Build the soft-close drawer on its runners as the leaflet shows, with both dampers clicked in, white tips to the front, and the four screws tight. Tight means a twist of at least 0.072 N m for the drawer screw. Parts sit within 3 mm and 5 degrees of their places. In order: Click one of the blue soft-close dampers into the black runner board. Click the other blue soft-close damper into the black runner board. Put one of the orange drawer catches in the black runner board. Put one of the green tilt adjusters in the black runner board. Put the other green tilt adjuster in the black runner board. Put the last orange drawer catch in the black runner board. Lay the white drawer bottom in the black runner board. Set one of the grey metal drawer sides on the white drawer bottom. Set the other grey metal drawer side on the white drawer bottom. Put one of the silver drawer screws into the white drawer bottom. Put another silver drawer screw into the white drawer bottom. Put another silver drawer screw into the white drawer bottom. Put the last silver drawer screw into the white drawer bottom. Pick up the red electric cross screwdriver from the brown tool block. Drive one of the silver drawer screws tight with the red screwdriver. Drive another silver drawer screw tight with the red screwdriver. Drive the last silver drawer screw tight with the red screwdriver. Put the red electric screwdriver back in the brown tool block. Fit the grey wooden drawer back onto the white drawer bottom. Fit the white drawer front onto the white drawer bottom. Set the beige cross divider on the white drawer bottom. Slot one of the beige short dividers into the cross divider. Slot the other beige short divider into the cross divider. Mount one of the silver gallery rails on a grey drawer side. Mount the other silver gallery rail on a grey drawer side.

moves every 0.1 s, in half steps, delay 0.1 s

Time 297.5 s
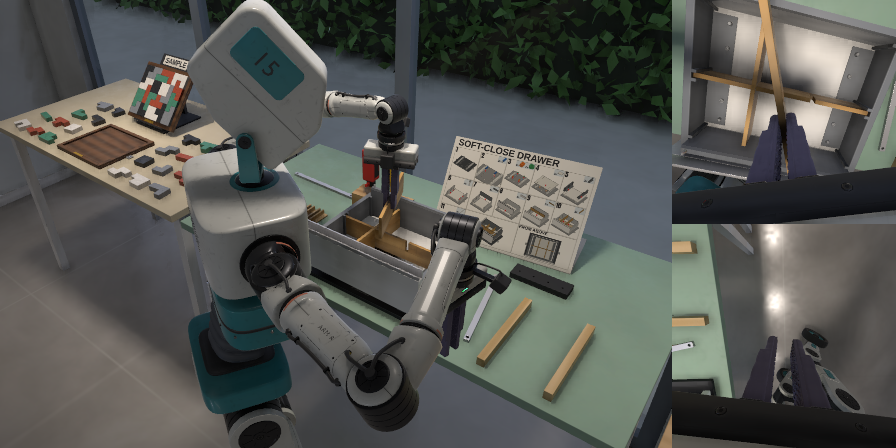C534 R541708448500600500425500434018e507663385 L524706572500600500593500464007e471655623

L533510464498540499500e532500470
L524518475499526497500e521506480
L513524487501514498500
L506516494500508500500
L501506498498502499500
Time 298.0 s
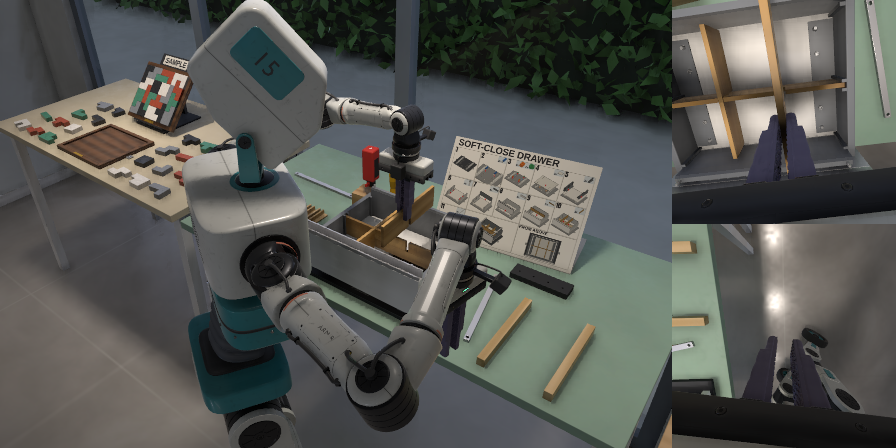C534 R541708448499600500425500434018e507663385 L532709564500600501578500437007e479656616

hold
hold
L497508501502500501500
L497518501
L497530501
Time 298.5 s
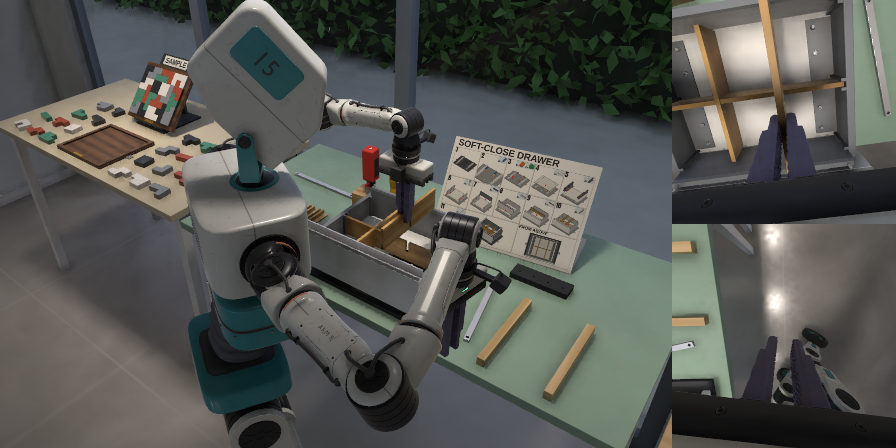C534 R541708448500600500425500434018e507663385 L532711564500600500577500437007e479657616

L499536502
L500536500
L500528500
L500516500
hold
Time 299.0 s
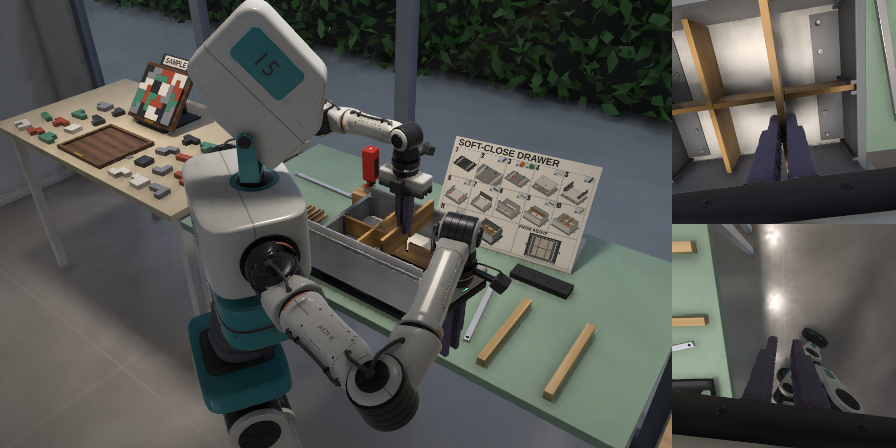C534 R541708448500600500425500434018e507663385 L531720564500600501577500437007e479661617

L500500500
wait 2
L500504500
L500508500
L499512502
L499512502
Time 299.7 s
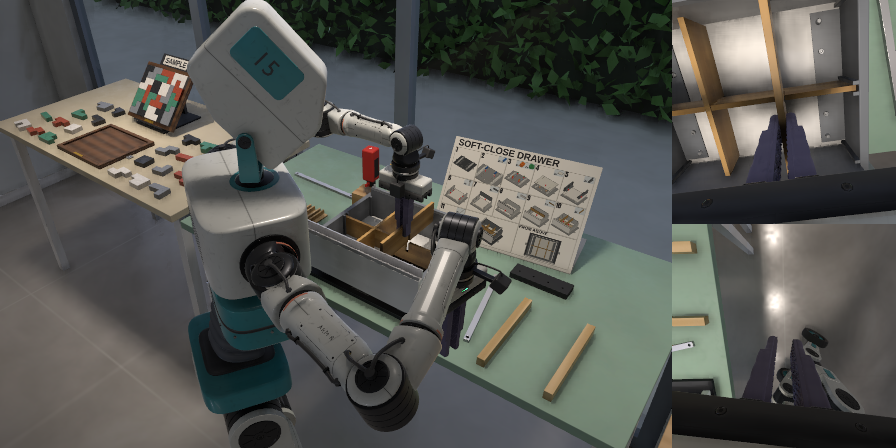C534 R541708448500600500425500434018e506663385 L531721564500600501577500437007e479662617

L500510500
L501510498
L501512498
L500512500
L500510500
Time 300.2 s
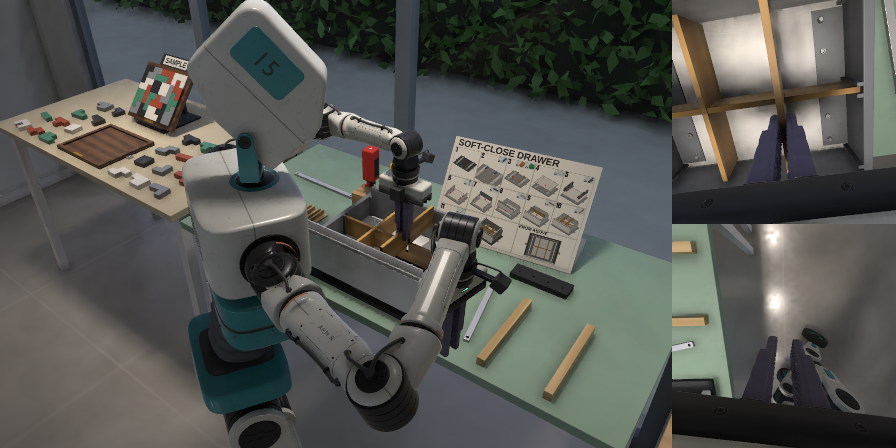C534 R541708448500600500425500434018e506663385 L531725564500600501577500437007e479664617

L499510502
L500510500
L500510500
L500510500
L500512500
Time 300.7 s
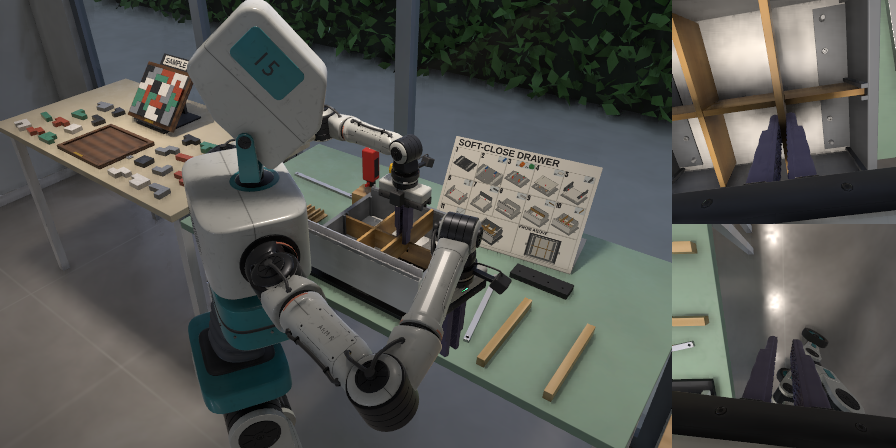C534 R541708448500600500425500434018e507663385 L531728564500600501577500437007e479665617

L500512500e500500500
L500510500e500498500
L500508500
L500510500
hold
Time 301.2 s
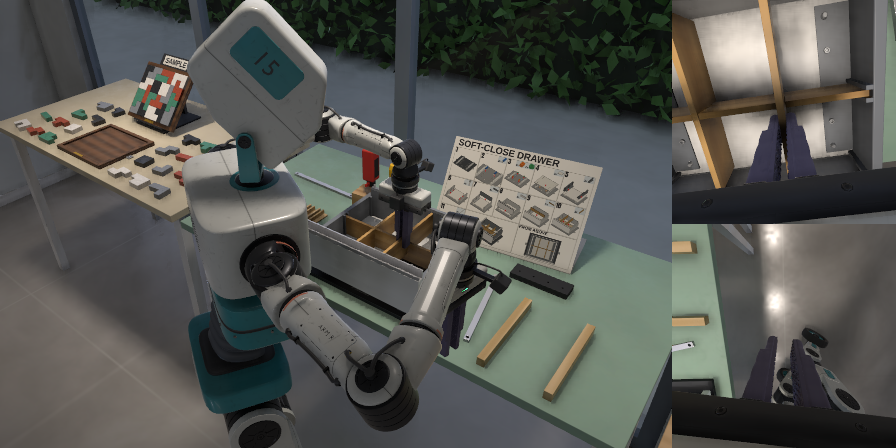C534 R541708448500600500425500434018e506662385 L531731564500600501577500437007e479666617

L500500500
hold
hold
L500512500
L500522500
L500524500
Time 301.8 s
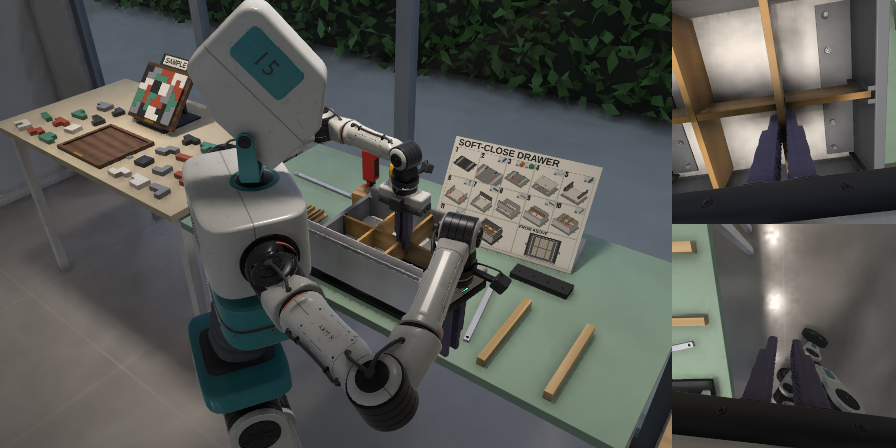C534 R541708448500600500425500434018e506662385 L531732564500600501577500437007e479667617

L500518500
L500514500
L500512500
hold
hold
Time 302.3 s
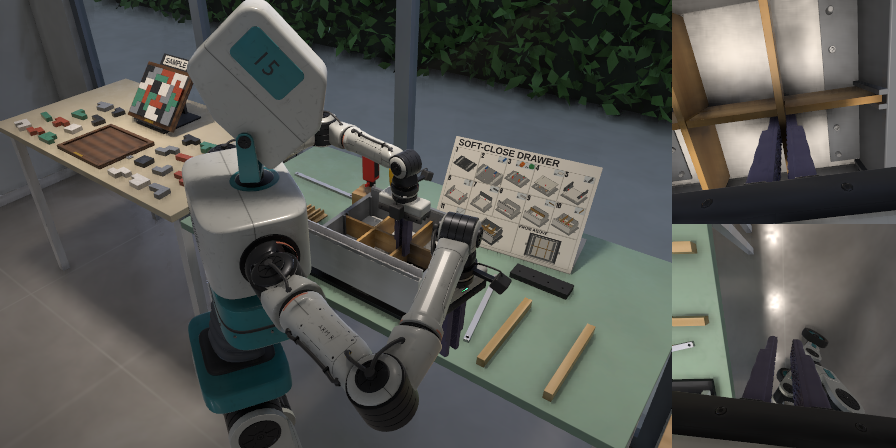C534 R541708448500600500425500434018e506662385 L531737564500600501577500437008e479669617

L500500500500500500514
L500500500500500500510
hold
hold
hold
hold
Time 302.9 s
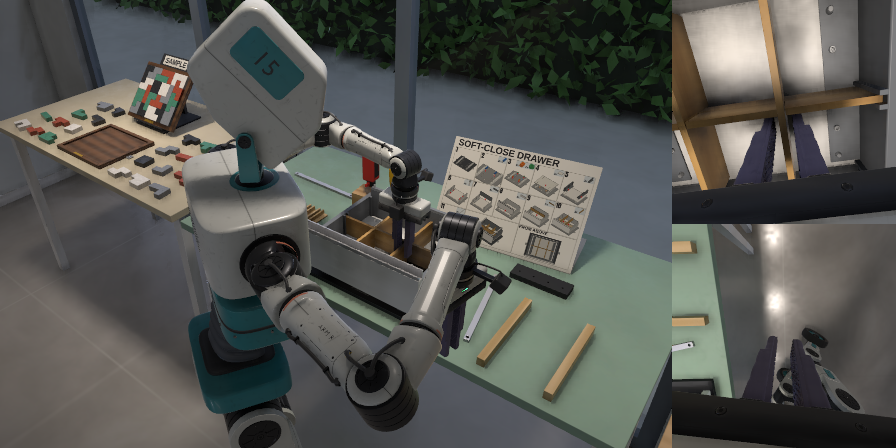C534 R541708448500600500425500434018e506662385 L531737564500600500577500437017e479670617

hold
hold
L500480500
L500460500500500500540
L500442500500500500540
L500428500500500500540
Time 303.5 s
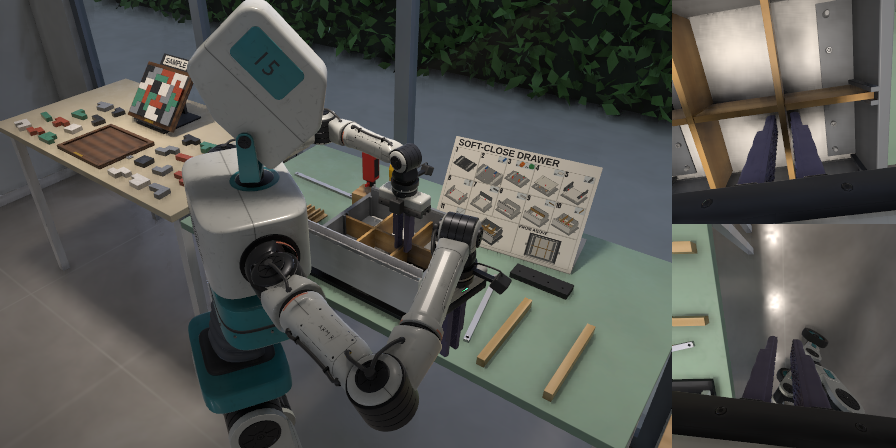C534 R541708448500600500425500434018e506662385 L531732564500600500577500437018e479668617

L500410500500500500540e500452496
L500398500501500503540e501442491
L499392502502500501522
L496394507500498500500e494438490
L486404527500492500500e474432505
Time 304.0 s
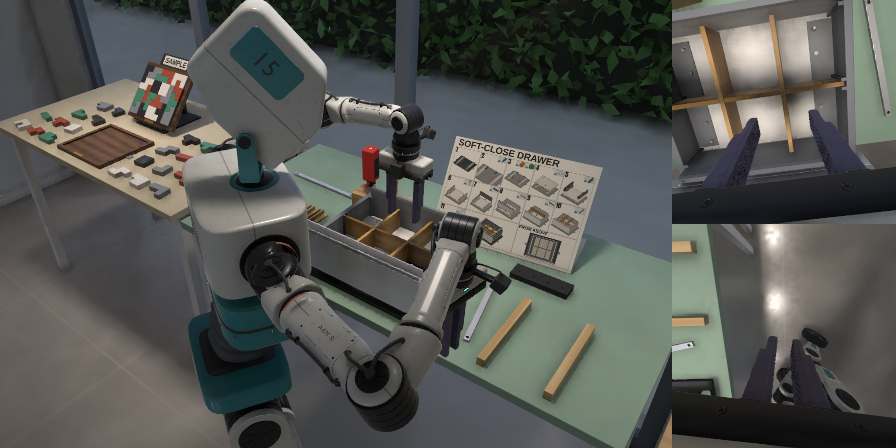C534 R541708448499600500425500434018e506663385 L531705564500600501578500437063e479655616

L475424550500484500500e454434519
L465464572499476502500e439466541
L457502588499472502500e433502555
L456528595500470500500e430522559
L457538593500470500500e429528553
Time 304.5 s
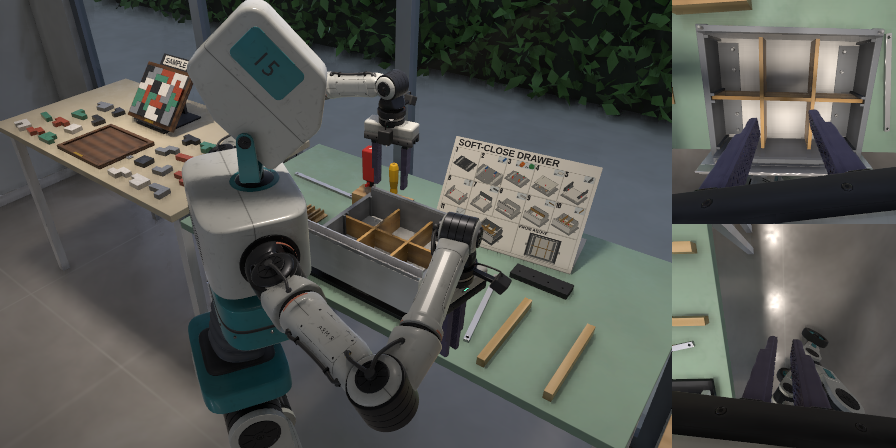C534 R541708448499600500425500434018e506663385 L522694582500600500588500453063e466644624

L456542590502472501500e429530546
L456542590502472501500e427532541
L456542590499472502500e427528533
L456542590499470502500
L456540590502470501500
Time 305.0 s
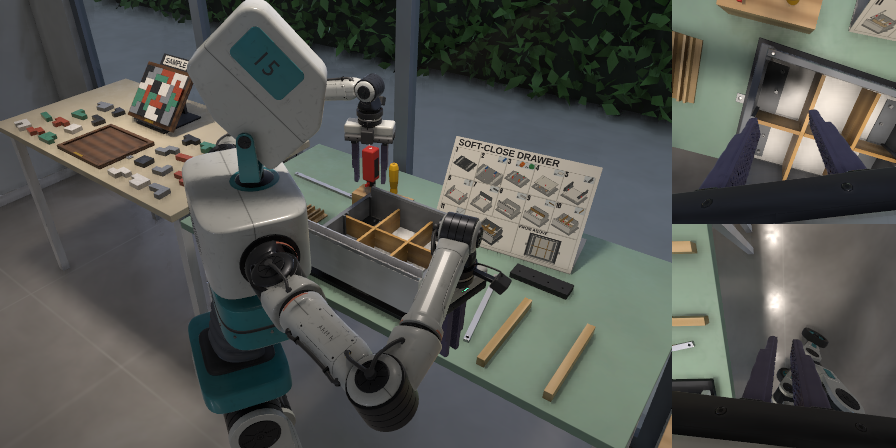C534 R541708448499600500425500434018e506662385 L510705607500600499598500480063e445652636

L456540590502472501500
L456542590500472500500
L458542591500470500500
L458540591502470501500
L456540590502472501500
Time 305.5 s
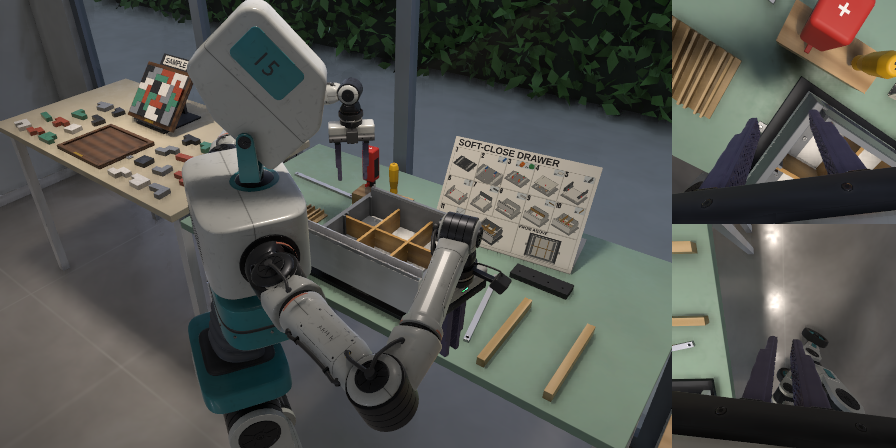C534 R541708448500600500425500434018e506663385 L498717632500600499600500508063e426660641

L456542590502472501500
L456542590502472501500
L458540591501472498500
L458540591501470498500
L456540590502470501500
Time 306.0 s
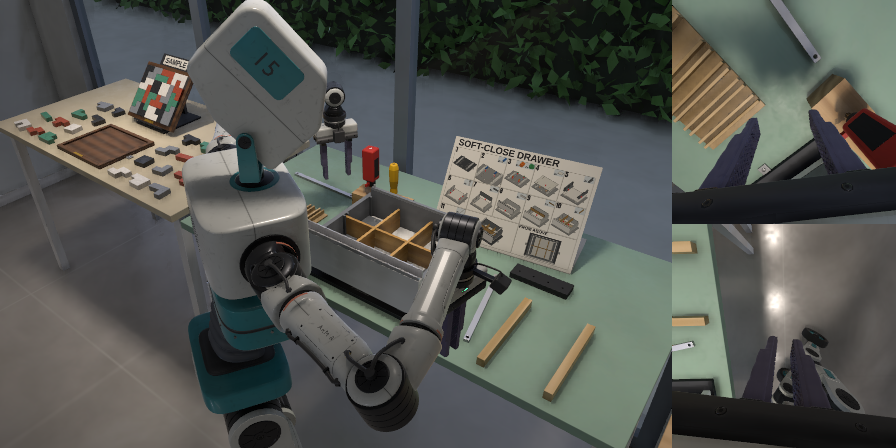C534 R541708448500600500425500434018e506663385 L486728657500600499594500535063e414665641

L457540588502472501500
L459540589503472499500
L456542590503470499500
L456542590502470501500
L459544589500472500500e523502504
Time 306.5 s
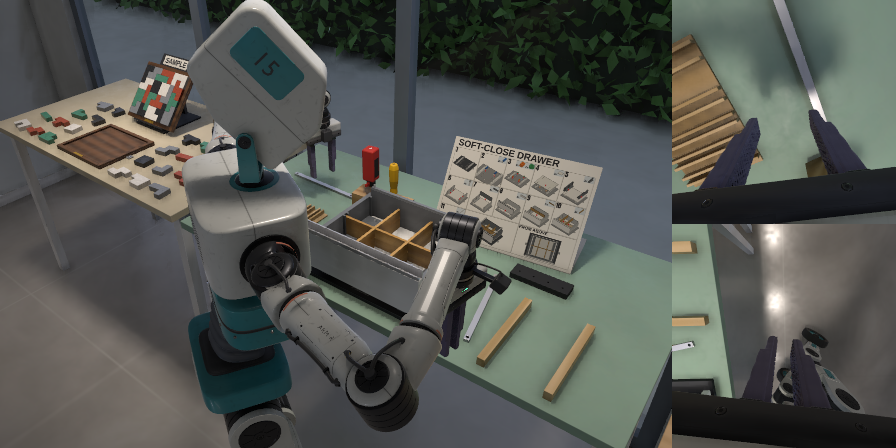C534 R541708448500600500425500434018e506663385 L474740682500600499580500560063e411668640

L463546583501474498500e532504505
L468546574503478499500e540510503
L479542551503484499500
L491534527503492499500
L497520510
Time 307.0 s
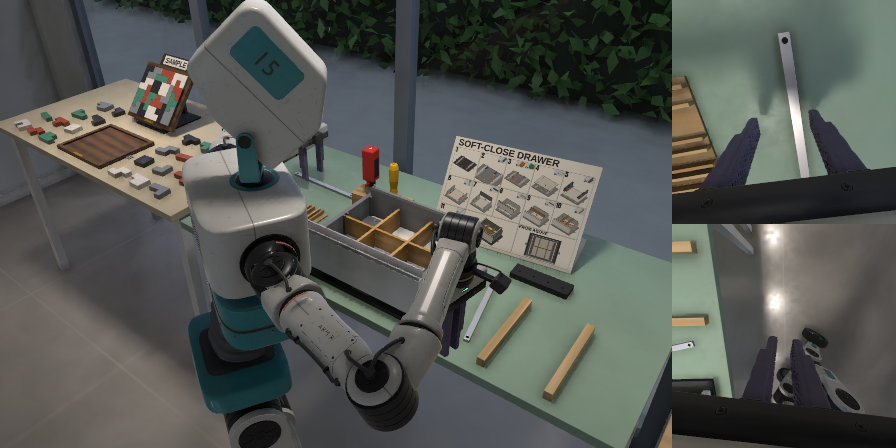C534 R541708448500600500425500434018e506662385 L465752701501600499567500575063e421670641

L502506501502500501500
hold
hold
L498516499
L498532499500498500500
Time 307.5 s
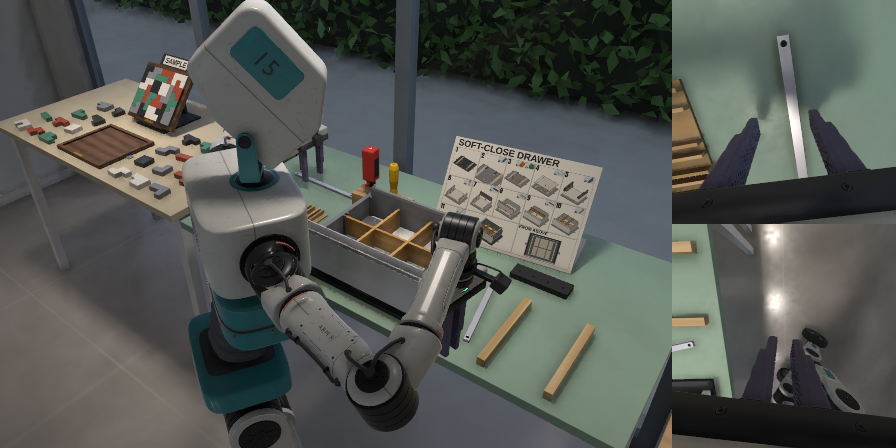C534 R541708448500600500425500434018e506662385 L465754701500600500566500575063e422671641

L500538500
L500532500
L498518499
L501506498
hold
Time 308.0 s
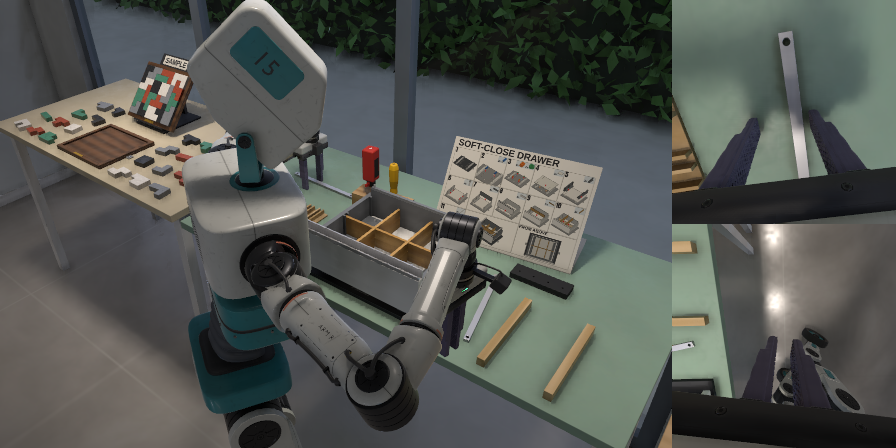C534 R541708448500600500425500434018e506662385 L464761701500600500566500575063e424674641

L500500500500500500460
L500500500500500500460
L500500500500500500460
hold
L500500500500500500460
L500500500500500500463
hold
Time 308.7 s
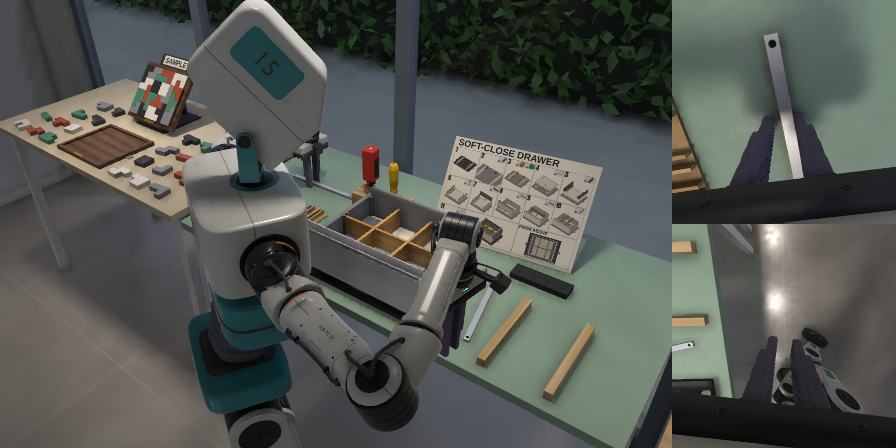C534 R541708448500600500425500434018e506662385 L464761701500600500566500575019e424674641

hold
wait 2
L500482500
L501460498
L502434492500504500500
L506416482500508500500
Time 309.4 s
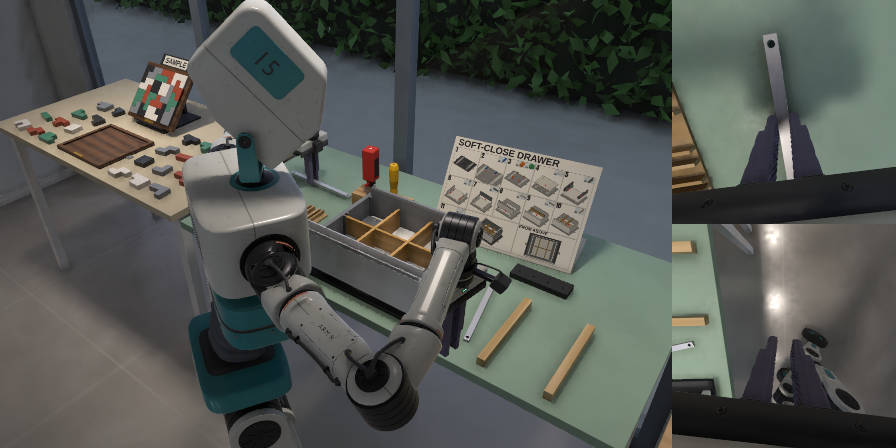C534 R541708448499600500425500434018e506662385 L465757701500600500566500575014e422672641

L514412460498518499500
L524422440498528499500
L529440424499536502500
L533456413497540501500
L537466406497544501500
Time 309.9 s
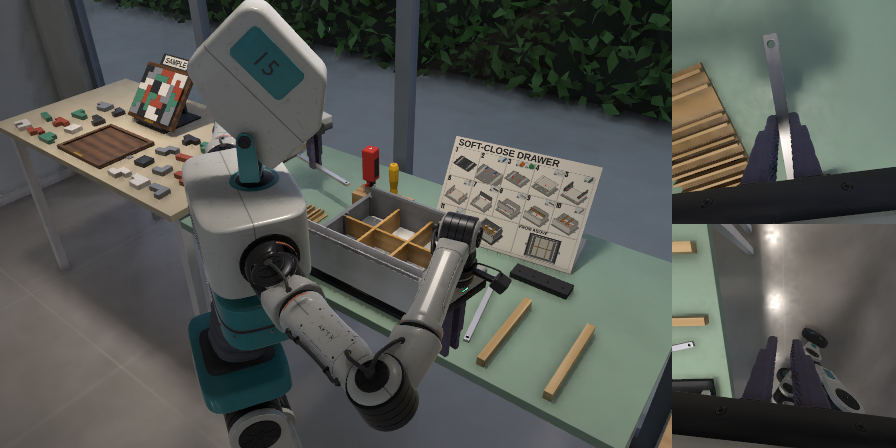C534 R541708448499600500425500434018e507662385 L469736688500600501580499560014e411667640

L538470404497546501500
L536472403497544501500
L537472401497544501500
Re499500502 L539472402498546499500e511490502
L539472402497546501500e520488502
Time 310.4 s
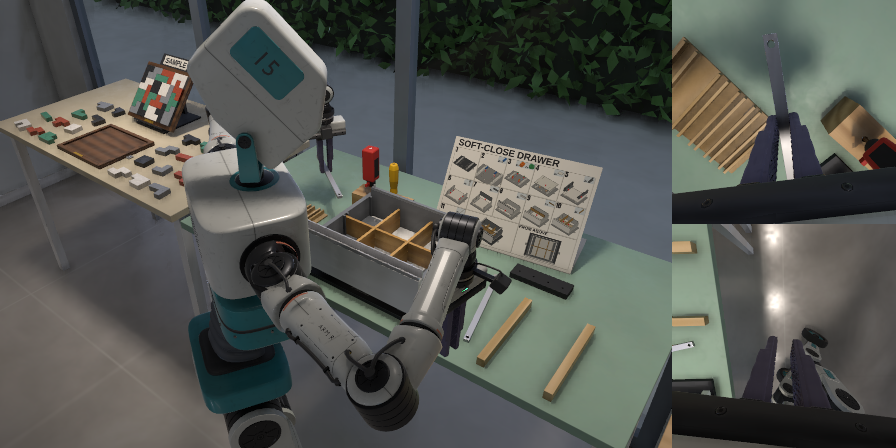C534 R541708448499600500425500434018e507662385 L479728663500600501598500522014e408667640

L539472402496546500500e528486503
L539472402497546501500
L538470404497544501500
L536472403497544501500
L538472404498546499500
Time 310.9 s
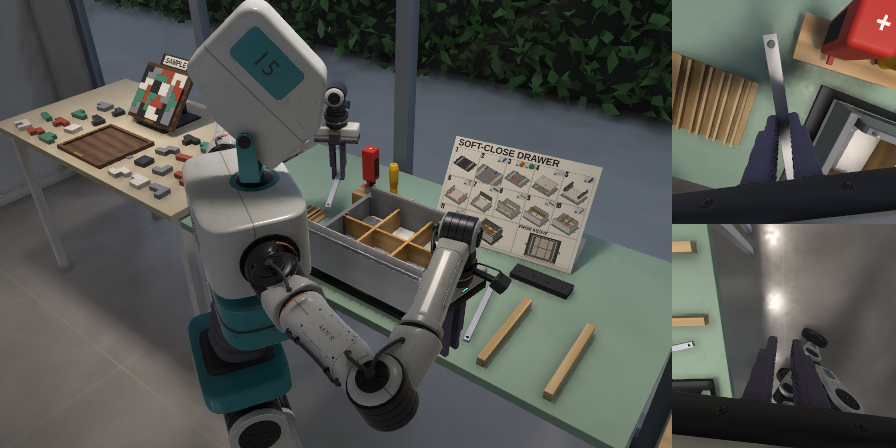C534 R541708448499600500425500434018e507663385 L490720636500600501598500479014e416663641

L537474406498544499500
L533480413498540499500
L530490422499536502500
L523504446499526502500
L513514470498514499500e518494497
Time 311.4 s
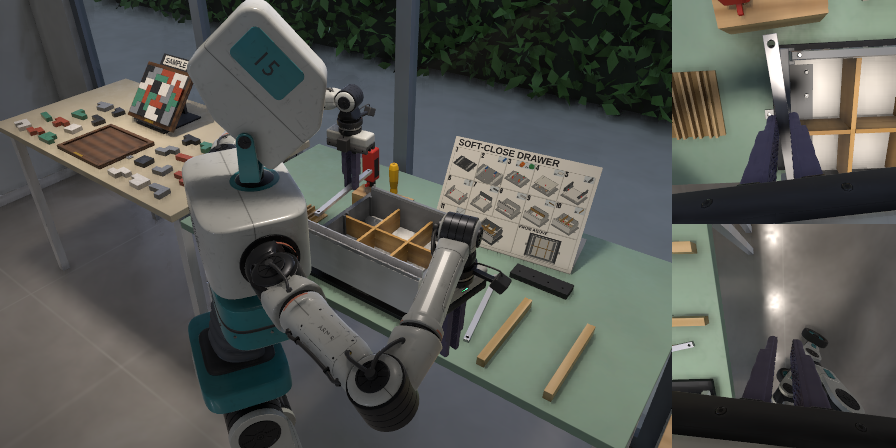C534 R541708448500600500425500434018e507663385 L499714611500600501582500442014e431659640

L505512487498506499500
hold
L500500500
hold
hold
L499504502
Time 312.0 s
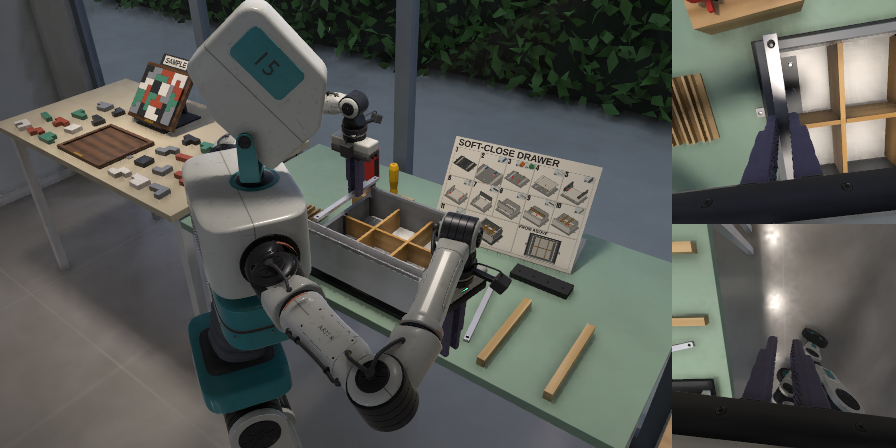C534 R541708448500600500425500434018e507663385 L501716607500600500577500437014e434658640

L499508502498500499500
L499510502
L499512502
L498512499
L498510499
